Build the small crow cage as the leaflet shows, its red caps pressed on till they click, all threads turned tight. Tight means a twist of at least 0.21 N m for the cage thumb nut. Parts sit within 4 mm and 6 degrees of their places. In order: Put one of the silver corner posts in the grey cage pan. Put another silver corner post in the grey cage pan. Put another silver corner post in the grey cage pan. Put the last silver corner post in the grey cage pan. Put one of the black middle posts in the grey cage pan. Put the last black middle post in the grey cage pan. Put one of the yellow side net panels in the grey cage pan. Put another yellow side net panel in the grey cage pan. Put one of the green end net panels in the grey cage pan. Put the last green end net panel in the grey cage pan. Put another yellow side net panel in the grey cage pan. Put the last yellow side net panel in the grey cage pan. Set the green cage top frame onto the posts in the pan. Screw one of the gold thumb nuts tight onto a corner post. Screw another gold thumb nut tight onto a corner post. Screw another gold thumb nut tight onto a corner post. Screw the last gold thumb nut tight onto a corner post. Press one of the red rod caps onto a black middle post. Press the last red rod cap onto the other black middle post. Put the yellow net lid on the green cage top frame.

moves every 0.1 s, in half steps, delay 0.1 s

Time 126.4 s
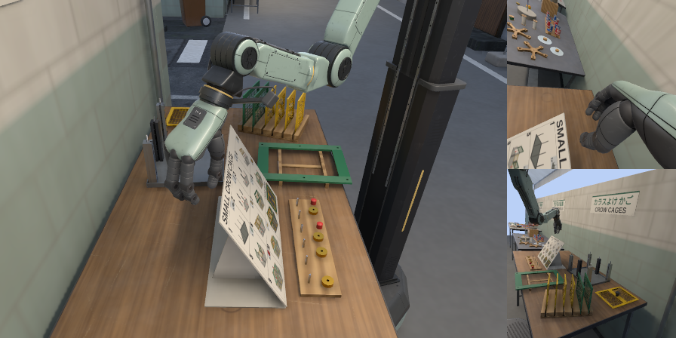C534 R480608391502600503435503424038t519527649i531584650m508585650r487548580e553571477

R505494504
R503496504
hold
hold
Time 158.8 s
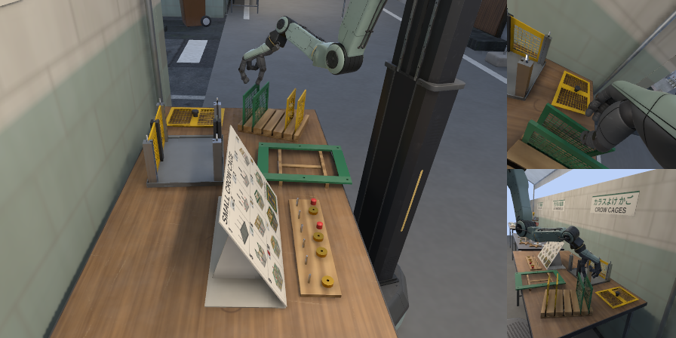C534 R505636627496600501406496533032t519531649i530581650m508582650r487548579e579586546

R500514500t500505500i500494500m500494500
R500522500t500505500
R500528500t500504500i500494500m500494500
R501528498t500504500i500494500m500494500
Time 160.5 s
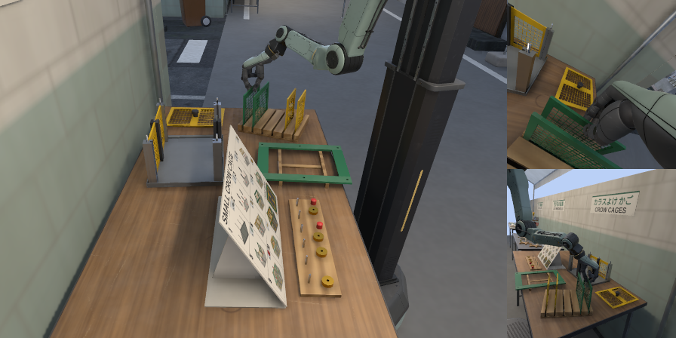C534 R505644627496600501406496533000t519544648i530564650m507564649r487548574e579586546

R500470500
R499452497500502500500t503524491r500501497
R493436492500506500500
R481426484500510500500i498487495m500489495r500501497
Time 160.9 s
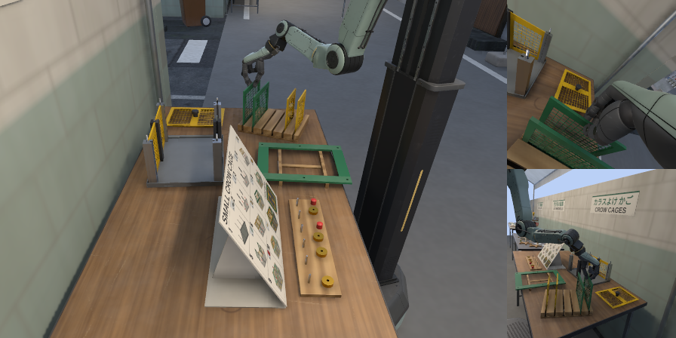C534 R505638627496600501406495534000t519544648i530564650m507564649r487550571e579586546

R462428468500520500500
R442438454500530500500
R430448444500536500500r500501499
R425456439498540499500
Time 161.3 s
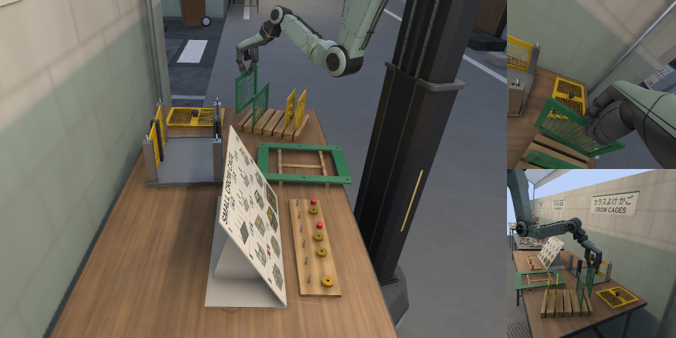C534 R497623620496600502412495548000t519544648i532563650m508564650r487550568e578587542

R423458438498542499500
R422458440500540500500
R420456437500542500500
R415454432500546500500
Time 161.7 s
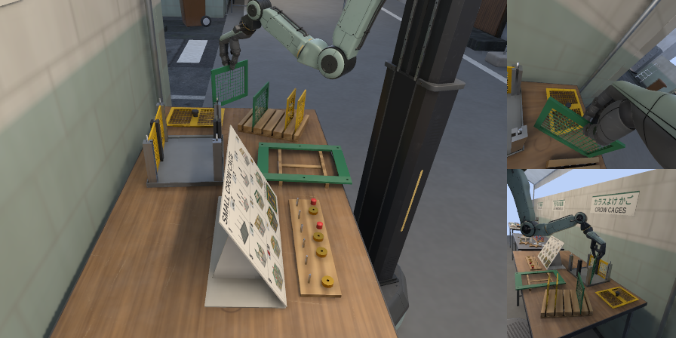C534 R480613607497600503431496572000t519544648i532563650m508564650r487551568e570586538

R410452430500548500500
R411450428500548500500
R412452429500548500500
R418458436500544500500
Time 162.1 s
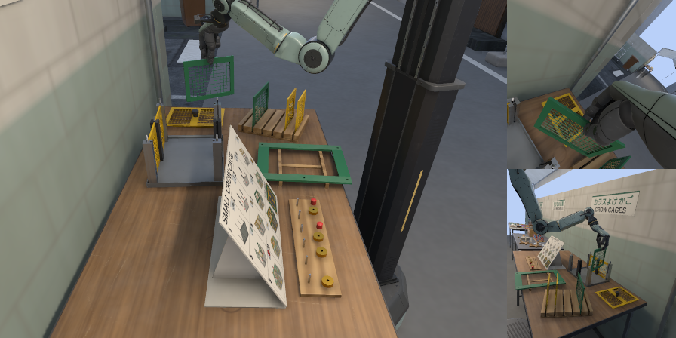C534 R461603592499600504461495592000t519544648i532563650m508564650r487551567e552581536

R430466444500538500500
R449482459500528500500
R469494476500516500500
R489504490499506502500
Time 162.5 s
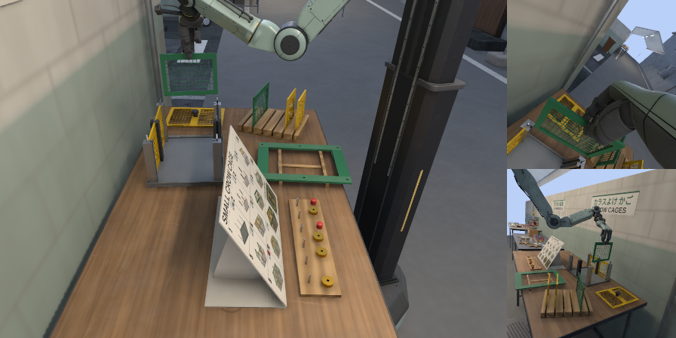C534 R445596579500600505489495599000t519544648i532563650m508564650r487551567e533570532

R499506497
R500504500
hold
R500500500
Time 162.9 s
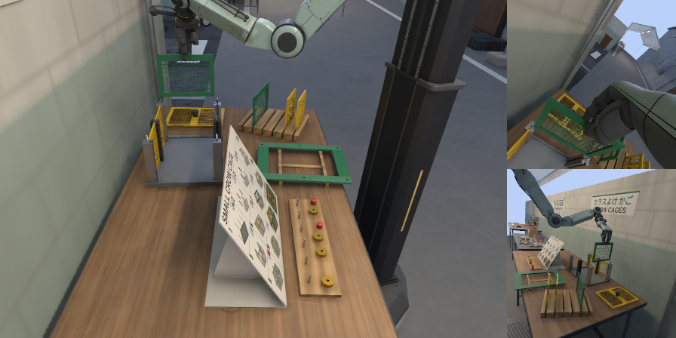C534 R444597578499600505492495600000t519544648i532563650m508564650r487551567e531569531

hold
hold
hold
hold
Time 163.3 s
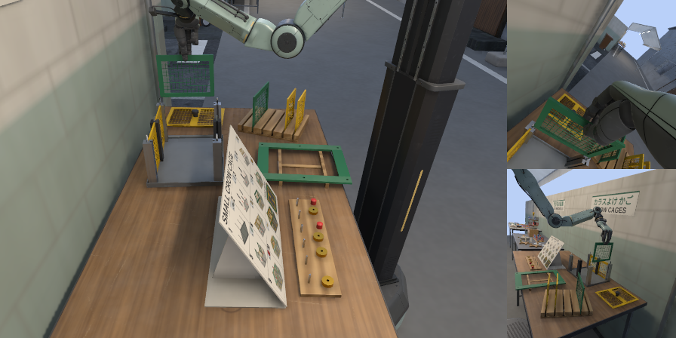C534 R444597578499600505492495600000t519544648i532563650m508564650r487551567e531569532

hold
R501506503500506500500
R504514506500510500500
R502520505
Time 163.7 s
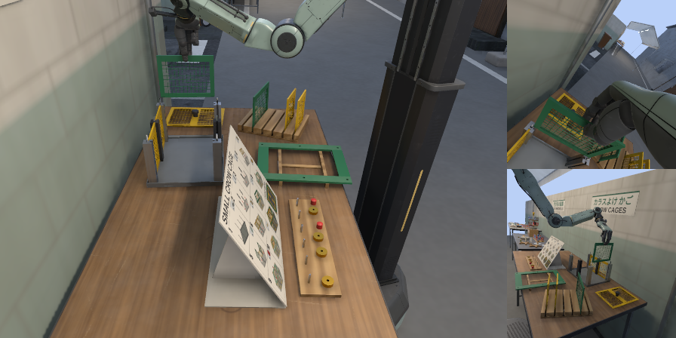C534 R444598579500600505495495600000t519544648i532563650m508564650r487551567e531569532

R501522503
R500524500
R501524498t504524491i496487494m499488494
R501520498
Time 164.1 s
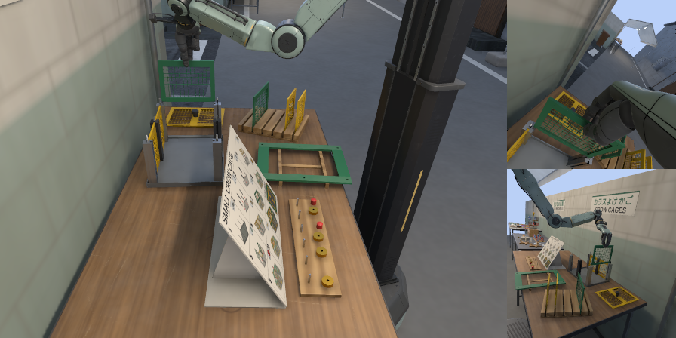C534 R444603579500600505496495600000t519544648i532563650m508564650r487551567e532569532

R500516500
R500514500
R500512500
hold
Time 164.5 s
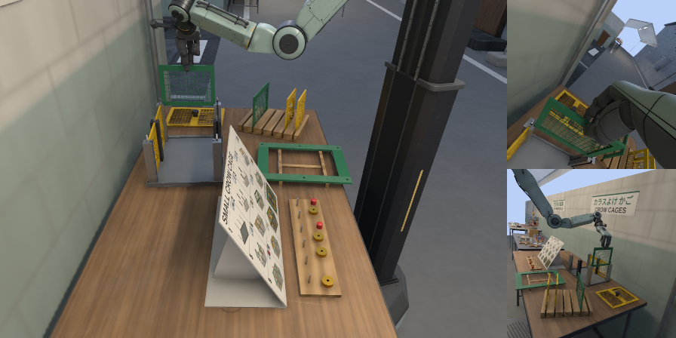C534 R444607579500600505496495600000t519544648i531563650m507564650r487551567e532570532

R500500500
hold
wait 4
R500504500
R499512497
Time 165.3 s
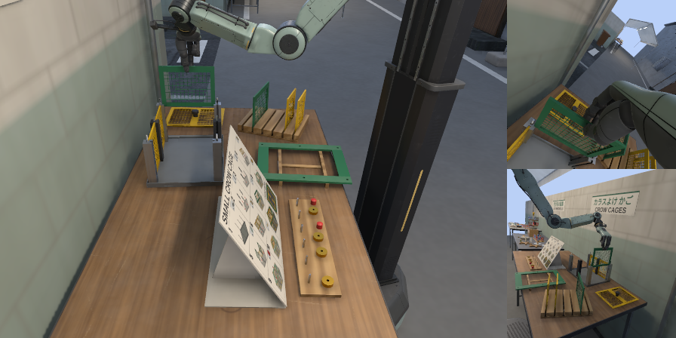C534 R444607579500600505496495600000t519544648i531563650m507564650r487551567e533570531

R500528496501500498500
R500544496504498497500
R499562497
R501574498
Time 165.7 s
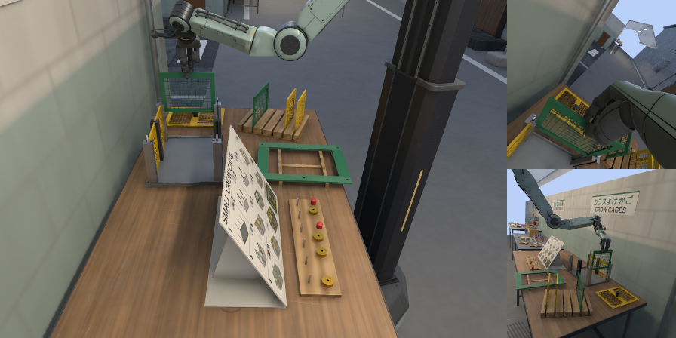C534 R444615578501600506495494600000t519544648i531563650m507564650r487551567e533571531

R500578500
R500578500
R500574500
R502568501
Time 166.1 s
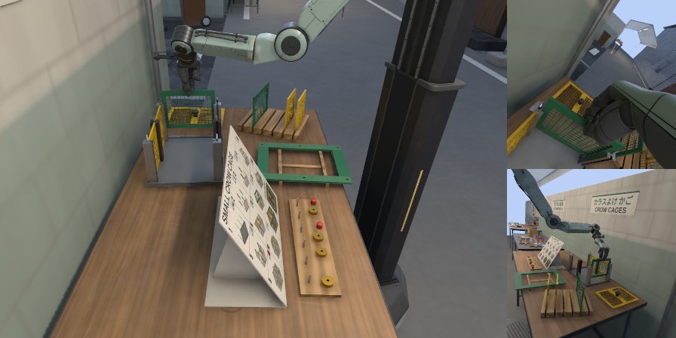C534 R444632578501600506495494600000t519544648i531563650m507564650r487551567e534571531

R502554501
R500540500
R500524500
R500512500
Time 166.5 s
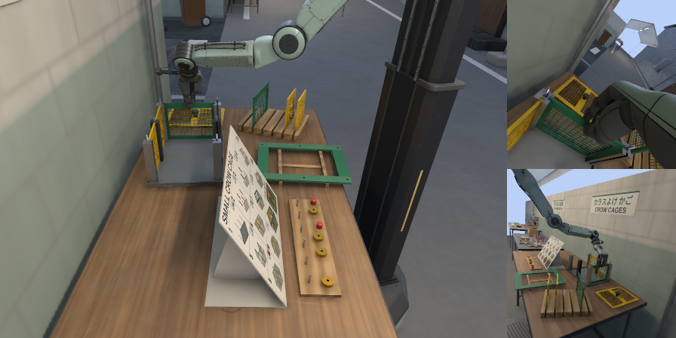C534 R444644578501600506495494600000t519544648i531563650m507564650r487551567e532570531

hold
hold
Rt503519493i497490496m500491495
R501498498t501506499i499497499m500497499
Rt500499500i500501500m500501500
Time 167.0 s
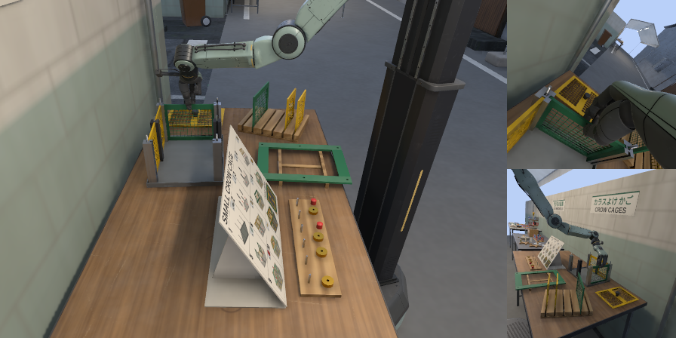C534 R444645579501600506495494600000t519544648i531563650m507564650r487551567e532570531

hold
Ri500501500m500501500
R499498502t500500499
R499488502t500498500i500503500m500503500
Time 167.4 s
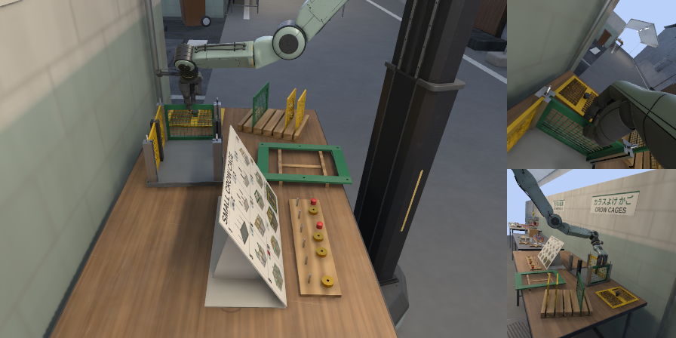C534 R444644578501600506495494600005t519542649i531565650m507566650r487551567e532570531

R500476500t500493499i501511500m500509499r500499503
R504458502t500490500i500513499m500512499r500498507
R513444506500496500500t500489500i500513500m501512500r500497508
R531450519501486498500i499508500m501508500r500498508
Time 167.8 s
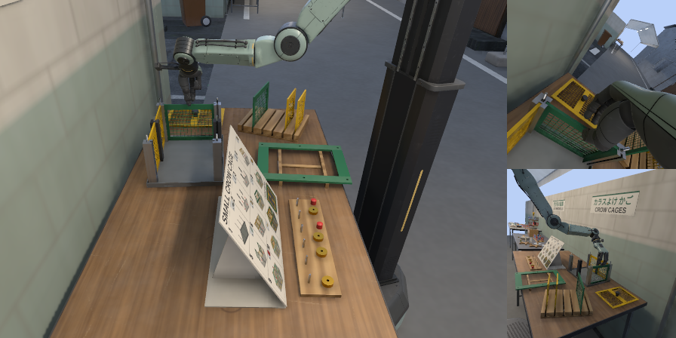C534 R444637579500600507495493600023t519534648i531576649m507576649r487550572e534571531

R548462530504476497500t500498501
R567478541504468497500r500500503
R583494549504462495500r500500502
R591504555504460495500
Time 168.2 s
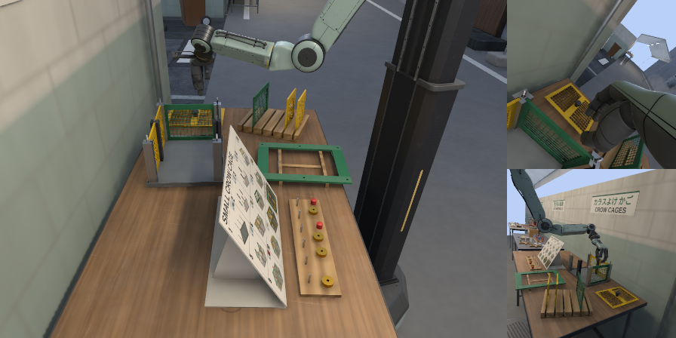C534 R456630586501600509475492596033t519530649i531582650m508581649r487548579e548579532

R593504556504458495500
R593504556505456494500
R587504553505460494500
R582504551505462494500
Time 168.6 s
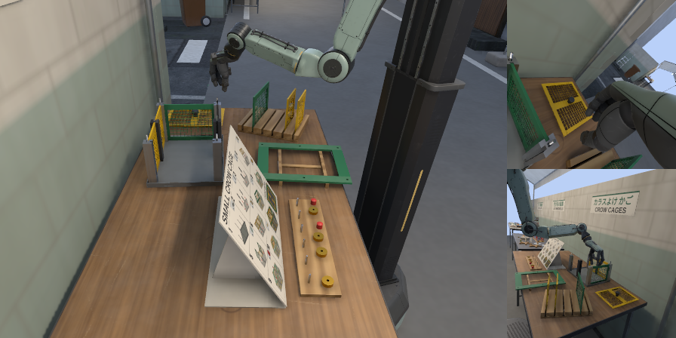C534 R476631599502599512445491583032t519530649i531582650m508581649r487548580e570587531

R578504549505464494500
R578504546505464494500
R576504546504464495500
R573504546503466493500
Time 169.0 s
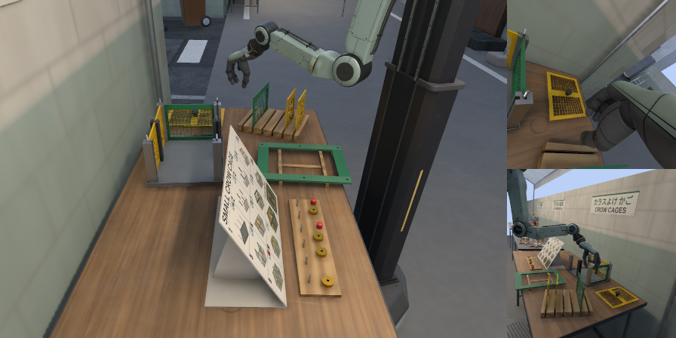C534 R494632609501599516423491564032t519530649i531582650m508581649r487548580e583590529

R575506547504466491500
R573508546503466493500
R563512539503470493500
R550516531503476493500
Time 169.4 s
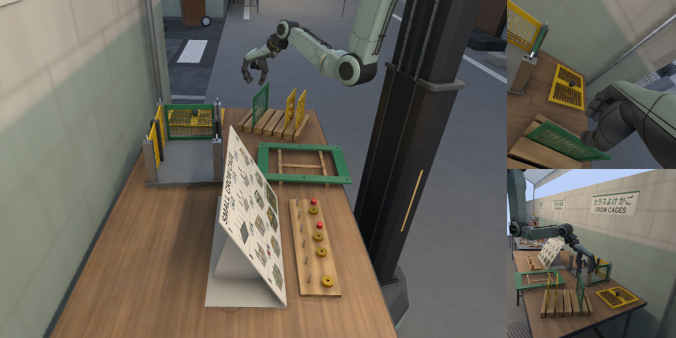C534 R510633620501598519409493542032t519530649i531582650m508581649r487548580e586590530

R529516518502486496500
R513514506
hold
R499502497501500498500
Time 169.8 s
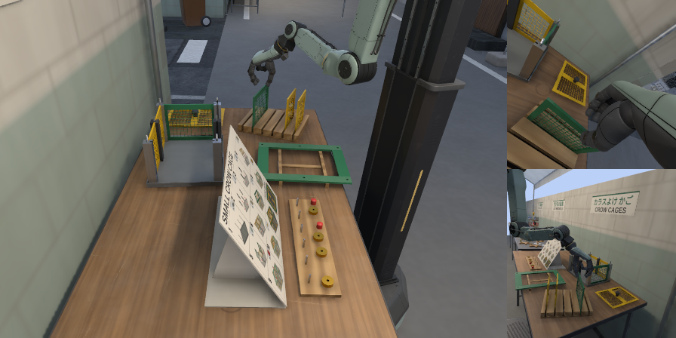C534 R516636623502598520406495534032t519530649i531582650m508581649r487548580e587590532

R498500499
hold
hold
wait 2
R500506500t500505499i500498500m500498500
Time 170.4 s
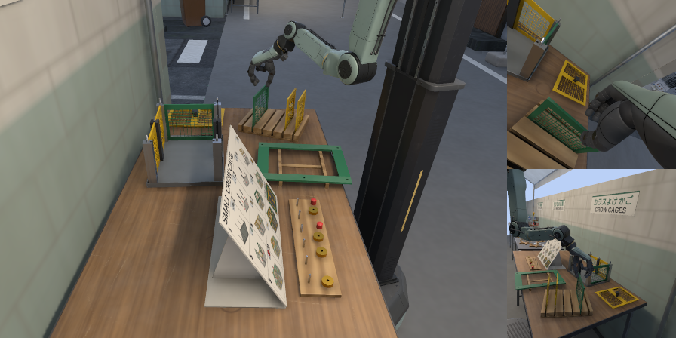C534 R515636623502598520406495533032t519530649i531582650m508581649r487548580e587590532

R500514500t500507499i500496500m500496500
R500522500i500496500
R500530500t500504500i500496500m500496500
R500528500i500496500m500496500
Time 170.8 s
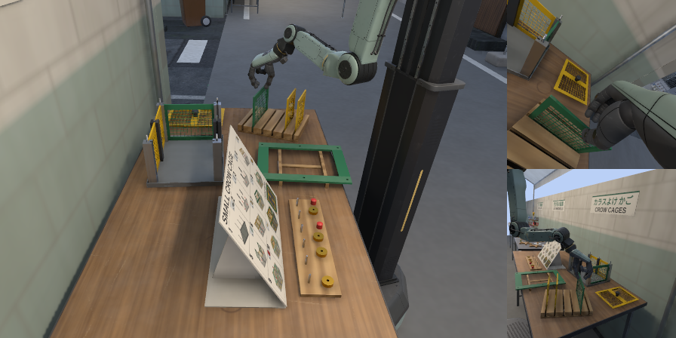C534 R515640623502598520406495533022t519536648i531578650m508578649r487548580e587590532

R500522500t500502500i500496500m500496500
R501512498t500503500i500496500m500496500
Rt500503500i500496500m500496500
R500500500t500503500i500496500m500496500
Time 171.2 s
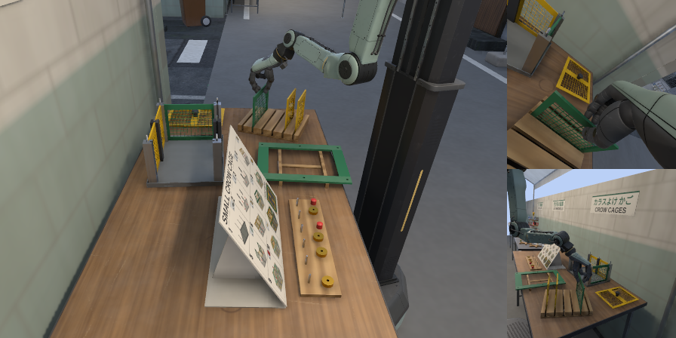C534 R515644623502598520406495533015t519539648i531573650m508573649r487548580e587590531

Rt500503500i500495500m500496500
Rt500503500i500495500m500496500
Rt500504500i500495500m500496500
Ri500495500m500496500
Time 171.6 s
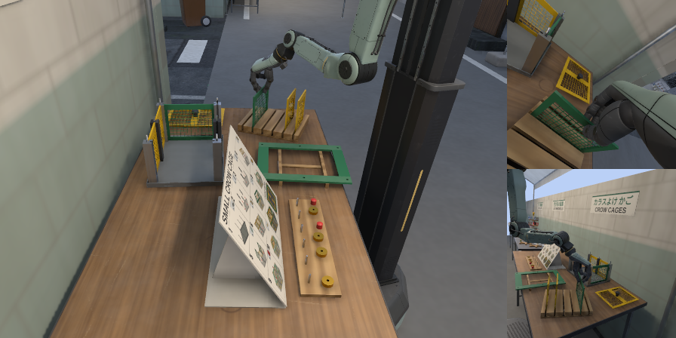C534 R515644623502598520406495533006t520543648i531567650m508568650r487548580e587590531

Rt500499500i500495500m500495500
Rt500504499i499498499m500499499
Rt501515495i498495497m500496497r500501497
R500496500t503525491i498492496m499493495r500500496
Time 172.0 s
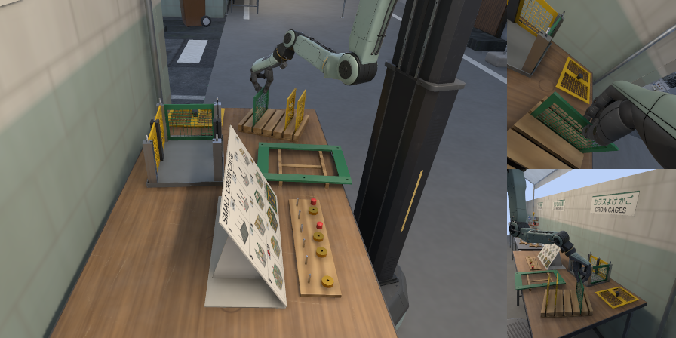C534 R515644623502598520406495533003t519543649i531564650m508565650r487548580e587590531

R500486500t503525490i498489495m499490495
R500464500t503523491i498488495r500500497
R499446497r500500497
R494430488498494499500r500500497
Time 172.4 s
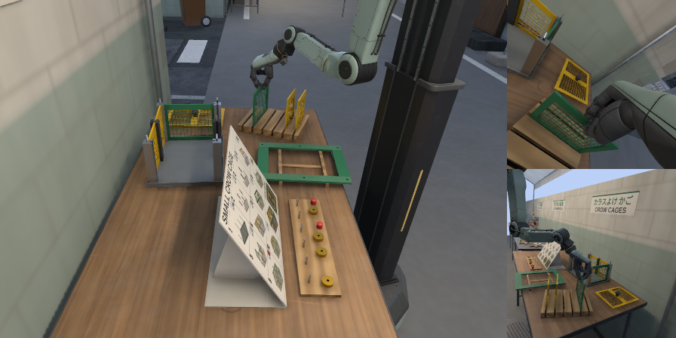C534 R515639623502598520406495533000t520546648i531565650m508566649r487548575e587590531

R486422473498486499500m499489495r500501497
R473426451496476498500r500501497
R462434428495466497500
R451438412493458497500r500501497
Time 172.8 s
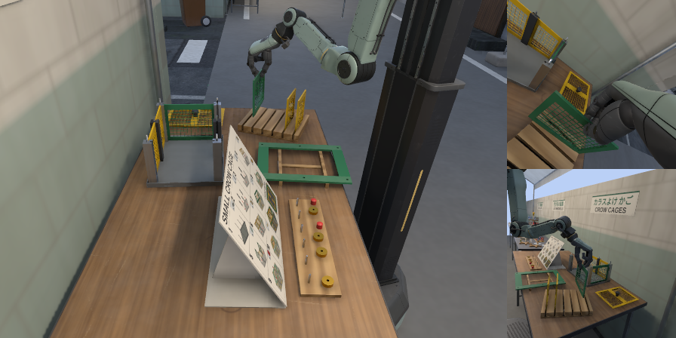C534 R511623615500598519402496520000t520546648i531565650m507565649r487549571e586590532

R446440405493454497500
R445440402493452497500
R446442400492450498500r500501498
R444442400492450498500
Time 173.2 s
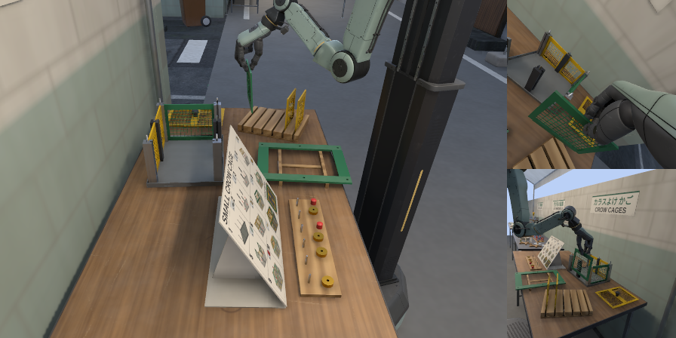C534 R499610594497599515401499486000t520546648i531565650m507565649r487550569e582589535

R444442400494452499500
R444440400495452502500
R444442400493450501500
R445450398493450501500
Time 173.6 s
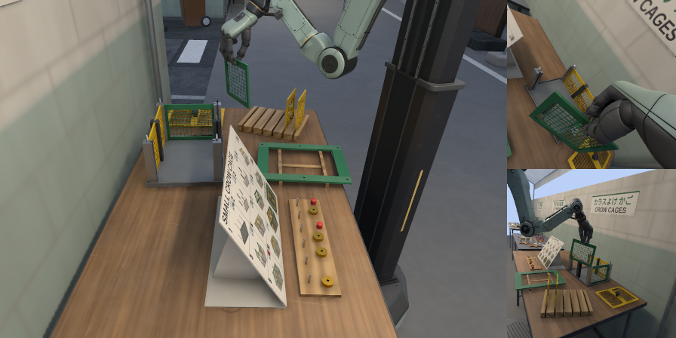C534 R487597572493599510413499451000t520546648i531565650m507565649r487551567e573587539

R443460397495450502500
R442476394496448503500
R440492391496446503500
R439504388497446505500
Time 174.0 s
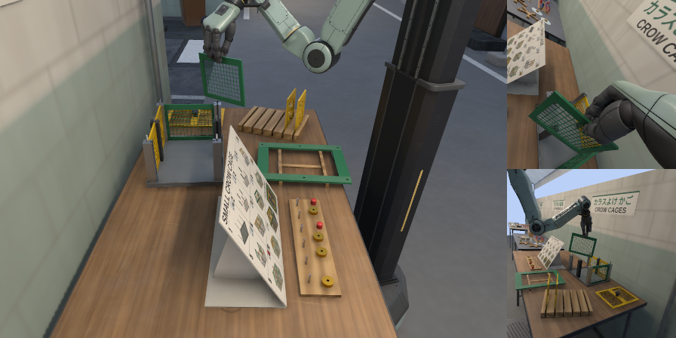C534 R475590549489599505437497422000t520546648i531565650m507565649r487551567e560583540

R440508386497446505500
R440510386497446505500
R439510388498446508500
R442510394500448509500
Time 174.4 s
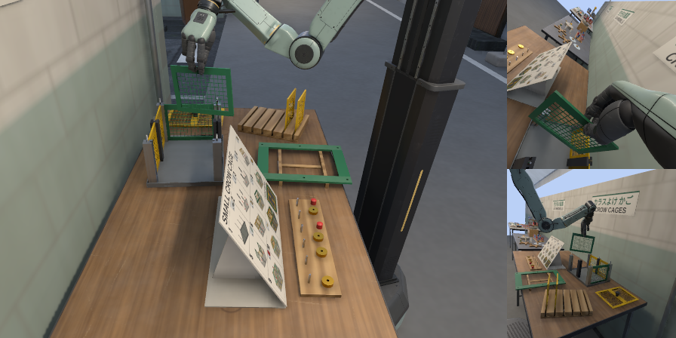C534 R461592524485599499474495404000t520546648i531565650m507565649r487551567e547578536

R449512404500454509500
R461516425499464506500
R473518449500476504500
R485516475498488504500
